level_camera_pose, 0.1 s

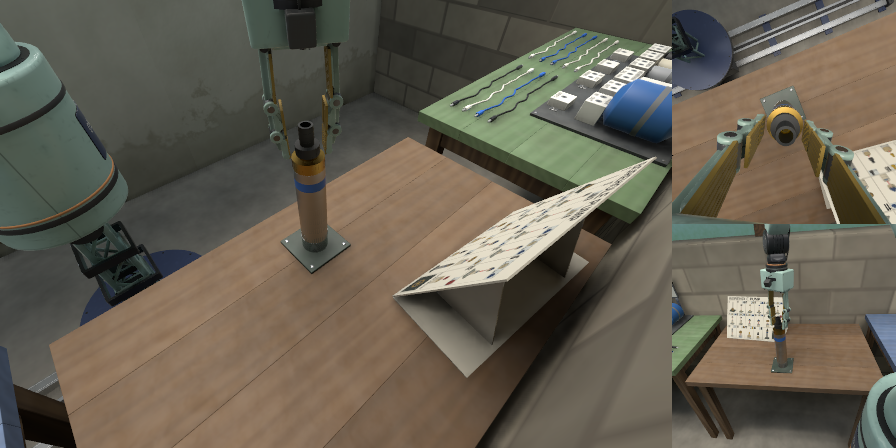R -52 294 458, -1 100 8, 98 0 20, 59. Camera 584, 0 74 67, 100 0 0
R487574365499600508598500520059

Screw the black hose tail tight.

R487574365500600500592500539059
